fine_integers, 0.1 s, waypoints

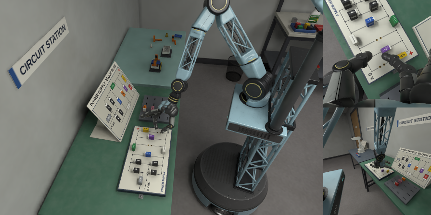R 535 311 101, 21 53 -82, 95 -30 5, 23, tips 0 -24 176, 30 125 157, 0 22 178, -30 125 157. Camera 243 1141 1127, 23 -68 -70, -94 -35 2
53474,31088,10075,-21925,-16340,-7247,2283,0,-2430,17560,3034,12458,15652,0,2183,17806,-3034,12511,15665

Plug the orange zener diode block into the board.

55828,27974,10063,-23559,-14583,-7817,2305,0,-2478,17574,3034,12503,15609,0,2211,17816,-3034,12528,15653
